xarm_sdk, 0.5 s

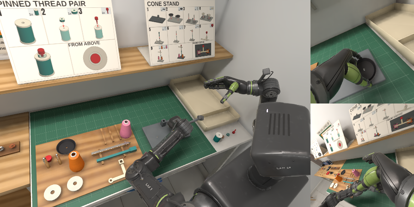R 357 -202 1183, 16 89 -42, 99 -17 0, 96, tips 15 -12 123, 21 106 124, 4 106 125, -13 107 122, -28 104 102. L 445 -174 835, -5 -33 -94, -98 17 -1, 59, tips 16 5 125, 15 -93 126, 6 -45 62, -10 -43 56, -22 -42 51. Base. Camera 43 415 1681, 53 -48 -70, -56 -81 14
right.set_servo_cartesian([357.2, -201.8, 1182.5, 179.7, -65.3, 80.5])
right.set_gripper_position(850)
right.move_thumb(15.0, -12.0, 123.1)
right.move_index(21.1, 105.7, 124.2)
right.move_middle(4.0, 106.2, 125.3)
right.move_ring(-12.5, 106.7, 121.6)
right.move_little(-28.1, 104.4, 102.2)
left.set_servo_cartesian([444.5, -173.6, 835.2, -179.3, -19.2, -100.3])
left.set_gripper_position(524)
left.move_thumb(15.7, 5.3, 124.8)
left.move_index(15.2, -92.9, 126.0)
left.move_middle(6.1, -44.7, 62.4)
left.move_ring(-9.8, -43.0, 56.1)
left.move_little(-21.9, -42.3, 50.7)
base.move(0.0, 0.0, 0.0)

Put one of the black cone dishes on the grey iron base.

right.set_servo_cartesian([357.2, -201.9, 1182.5, 179.6, -65.2, 80.5])
right.move_thumb(14.9, -11.9, 123.1)
right.move_index(21.1, 105.6, 124.3)
right.move_middle(3.9, 106.2, 125.3)
right.move_ring(-12.6, 106.7, 121.6)
right.move_little(-28.2, 104.3, 102.2)
left.set_servo_cartesian([444.5, -173.6, 835.8, -179.1, -19.2, -100.3])
left.set_gripper_position(624)
left.move_thumb(15.7, 11.1, 123.4)
left.move_index(15.9, -104.9, 123.9)
left.move_middle(6.1, -43.2, 67.9)
left.move_ring(-9.8, -42.0, 59.1)
left.move_little(-21.4, -40.3, 52.7)
base.move(-0.1, 0.2, 0.0)
